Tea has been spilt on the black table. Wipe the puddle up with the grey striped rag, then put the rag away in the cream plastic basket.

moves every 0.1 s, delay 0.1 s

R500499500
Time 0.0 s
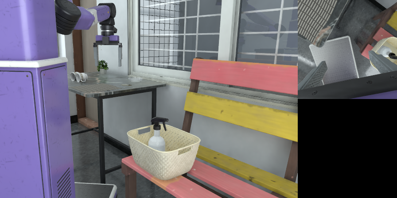C513 R446529571500600500600500493110e420476491

R499499507501500500500e506498501
R497500518503500500500e516496504
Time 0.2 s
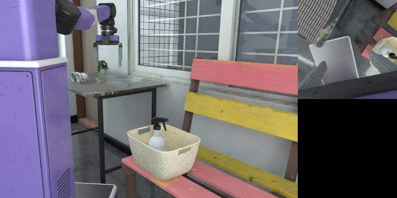C513 R446529572500600501600500492110e421475492

R496501529505500499500e528492507
R495501539507500499500e529498514
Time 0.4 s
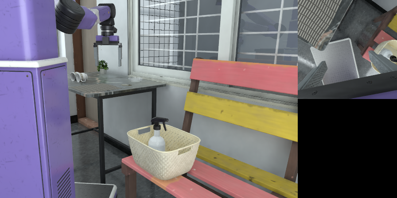C513 R445530578501600504600500492110e427474493

R494501545508500500500e521512523
R493501547508500499500
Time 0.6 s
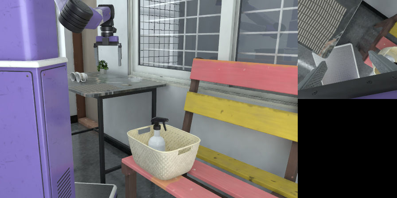C513 R444530588500600510600500492110e432476498

R494501547508500499500
R494501546508500499500
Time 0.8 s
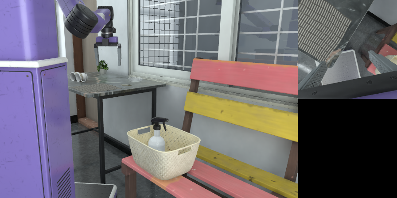C513 R442531599501599515600500492110e434481505

R494501540507500499500
R495500530506500499500
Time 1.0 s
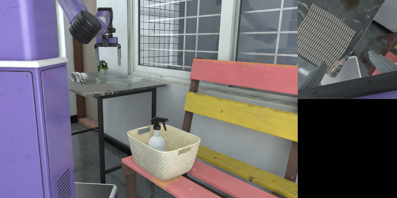C513 R441531608501598520600500492110e435486512

R497499518
R499499507502500500500
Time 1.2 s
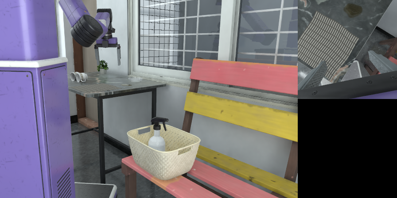C513 R440531612502597523600500492110e435488515

hold
R500499500
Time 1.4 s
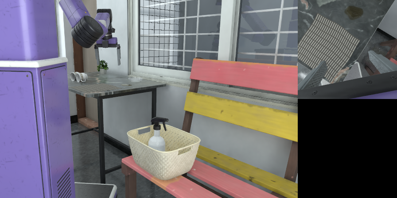C513 R440531612502597524600500492110e435488514

R500499500500500500460
R495503503499500500500
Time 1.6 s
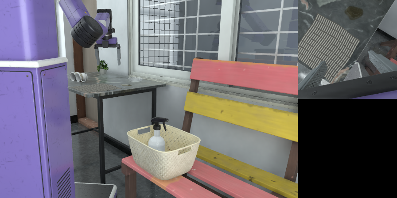C513 R440531613502597524600500492106e435488515

R488509509497500500500
R481516517495500500500
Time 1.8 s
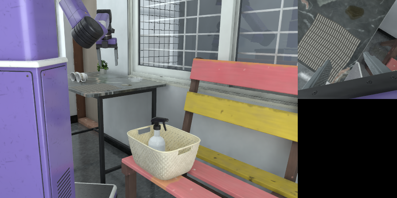C513 R438533614502598522600500492070e436490518

R475521523493500500500
R471525525492500501500e503520544
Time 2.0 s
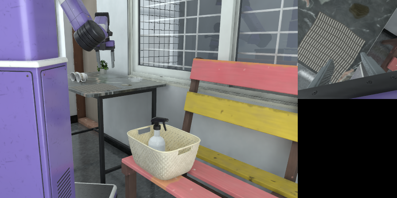C513 R432538619502599517600500492070e436495526

R471527525492500501500
R473530523493500500500
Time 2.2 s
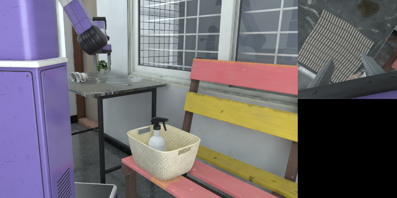C513 R426544625501599510600500492070e436499536

R475532522493499500500
R480530517494499501500
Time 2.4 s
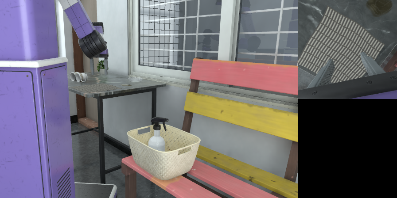C513 R420552629501600505600500493070e433503544

R487525511495500501500
R494515505
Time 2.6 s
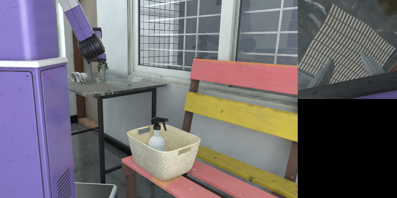C513 R417558632500600500600500493070e430505549

hold
R500500500
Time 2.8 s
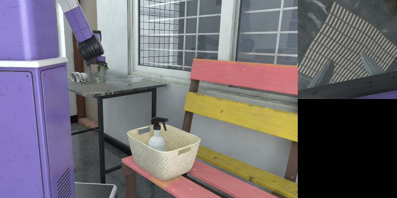C513 R417559632500600500600500493070e430505550

R500499500
hold
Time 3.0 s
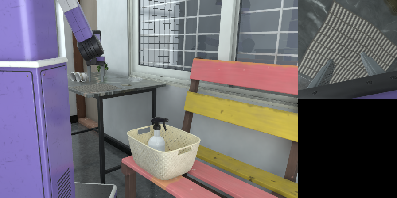C513 R417559633500600500600500493070e430505549

hold
hold
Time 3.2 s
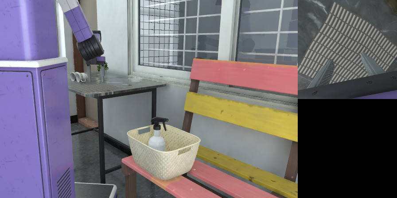C513 R417559633500600500600500493070e430505549

R500498500
hold
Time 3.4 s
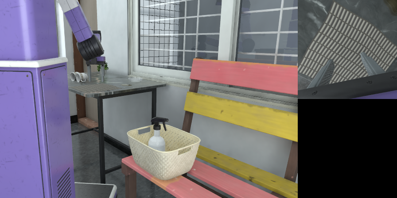C513 R417559633500600500600500493070e430505549

R500498499
hold
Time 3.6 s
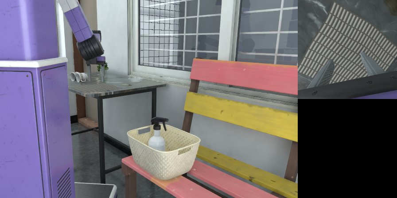C513 R417559632500600500600500493070e430505549

hold
R500508500
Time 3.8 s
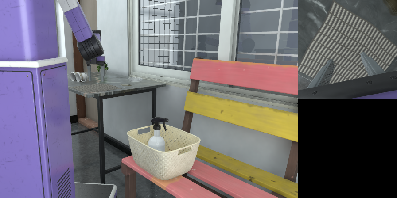C513 R417559632500600500600500493070e430505549

R500517500e502499499
R499518500e503499499
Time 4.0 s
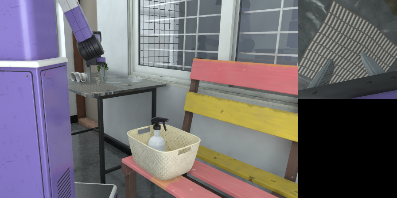C513 R417563632500600500600500493070e430505549

R499514500
R500511500500500500500
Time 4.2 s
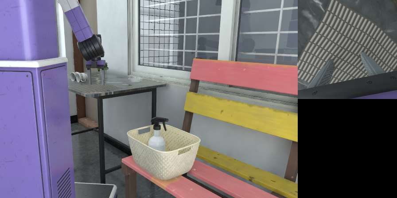C513 R417566632500600500600500493070e430505549

R500508500
hold
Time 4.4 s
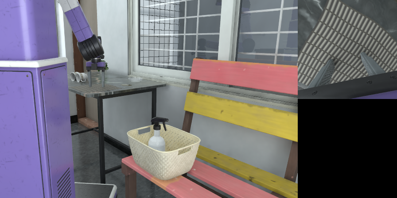C513 R417568632500600500600500493070e430505549

hold
hold
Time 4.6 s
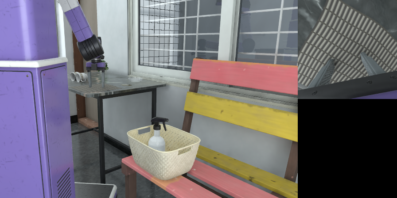C513 R417568632500600500600500493070e430505549

R499500500500500500492
hold
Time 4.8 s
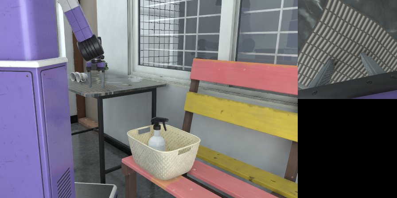C513 R417568632500600500600500493070e430505549

hold
R500500500500500500492
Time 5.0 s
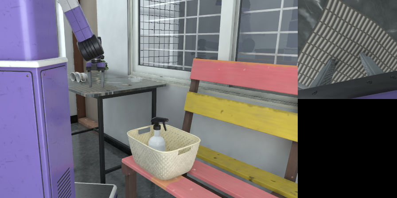C513 R416568633500600500600500493062e430505549

R500500500500500500492
R500500500500500500492
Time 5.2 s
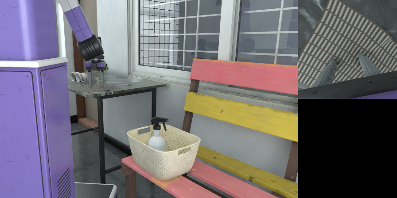C513 R417568633500600500600500493054e430505549

R500500500500500500492
R500500500500500500492
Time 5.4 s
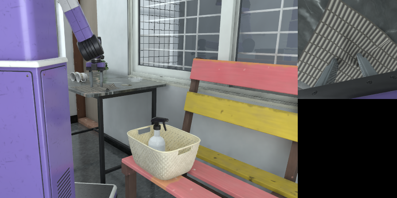C513 R417568633500600500600500493047e430505549

R500500500500500500492
R500500500500500500492
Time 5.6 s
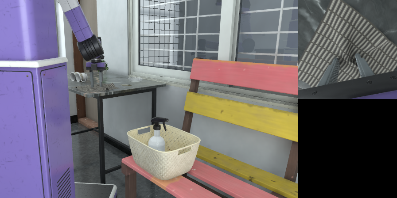C513 R417568633500600500600500493039e430505549

R500500499500500500492
R500500499500500500492
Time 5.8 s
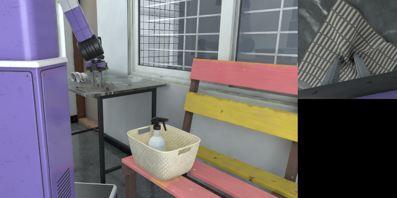C513 R417568633500600500600500493031e430505549

R500500500500500500492
R500500500500500500492
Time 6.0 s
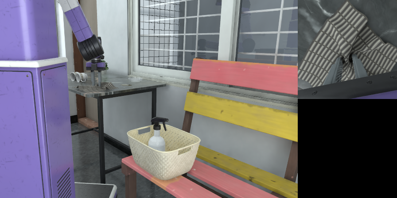C513 R417568633500600500600500493023e430505549

R500500500500500500492
R500500500500500500492
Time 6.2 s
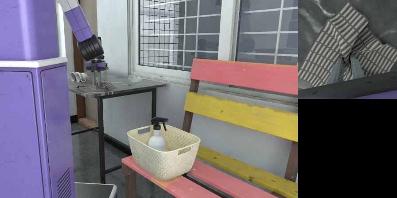C513 R417568633500600500600500493015e430505549

R500500500500500500494
R500500500500500500495
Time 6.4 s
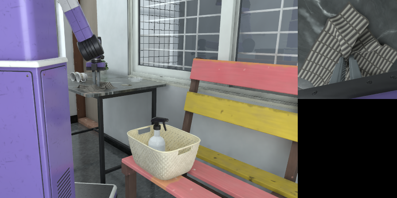C513 R417568633500600500600500493010e430505549

hold
R499500500500500500497
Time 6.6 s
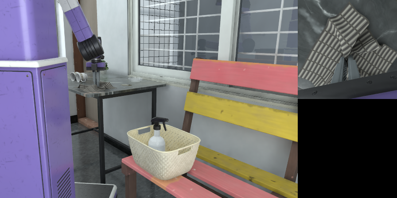C513 R417568633500600500600500493007e430505549

hold
R500500499500500500497
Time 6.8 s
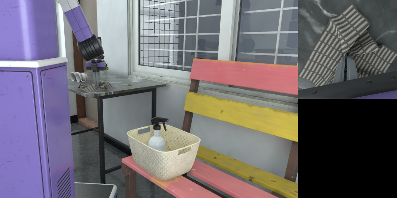C513 R417568633500600500600500493003e430505549

hold
hold
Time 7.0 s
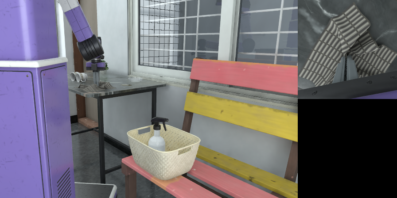C513 R417568632500600500600500493002e430505548

hold
hold
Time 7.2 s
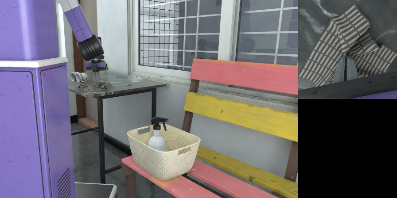C513 R417568633500600500600500493002e430505548

R503490502
R508480505
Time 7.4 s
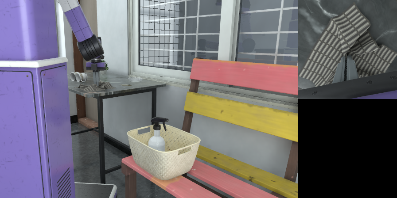C513 R417567633500600500600500493002e430505549

R516473510
R525471514e515494517
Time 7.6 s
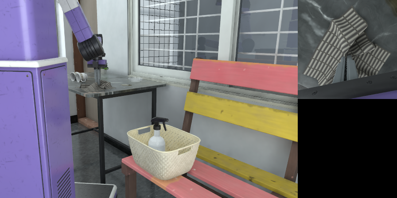C513 R420561635500600500600500493002e430506551

R533480518e536482519
R539491521e540478519
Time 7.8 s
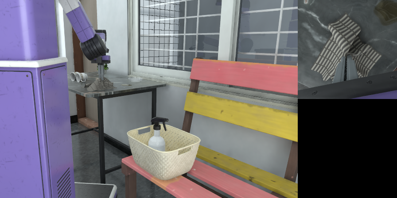C513 R427556639500600499600500493002e437502556

R540498523e528484519
R540502523e518488518
